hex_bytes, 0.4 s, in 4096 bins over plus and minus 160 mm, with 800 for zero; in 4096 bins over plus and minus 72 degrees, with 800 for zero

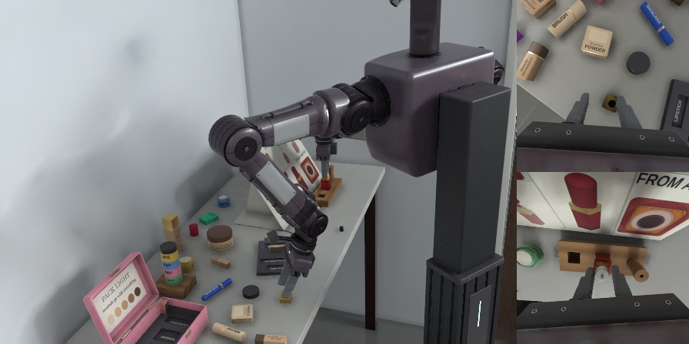R 171 880 1871, 0 100 0, 22 0 97, 29. L -8 913 1241, -40 92 -6, -15 0 99, 46. Base. Camera 971, -4 42 91, 100 9 0

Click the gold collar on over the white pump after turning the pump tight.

80580480680B8052BBBCC7798D88D57E0800858AC5800800800
